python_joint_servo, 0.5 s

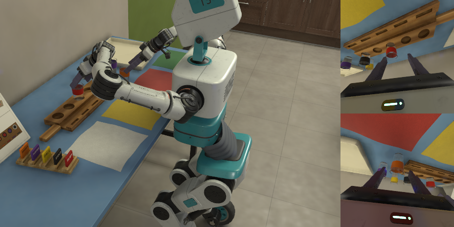R joints 132 60 -122 135 -115 59 -109, 491 -197 96, 69 15 -71, -21 98 0, 84. L joints 124 39 -108 107 82 -63 58, 574 121 144, 62 -15 -77, 25 97 1, 76. Torso joints 214. Base. Camera -295 1360 961, 28 -79 -55, -93 -36 4
right.servo_j([2.299, 1.054, -2.126, 2.360, -2.006, 1.037, -1.895])
right.gripper.move(0.084)
left.servo_j([2.161, 0.673, -1.892, 1.874, 1.440, -1.097, 1.019])
left.gripper.move(0.076)
torso.move(0.214)
base.move(0.000, 0.000, 0.000)

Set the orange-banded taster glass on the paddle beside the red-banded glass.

right.servo_j([2.260, 1.036, -2.137, 2.339, -2.053, 1.015, -1.876])
left.servo_j([2.196, 0.966, -1.855, 1.826, 1.786, -1.227, 0.349])
left.gripper.move(0.036)
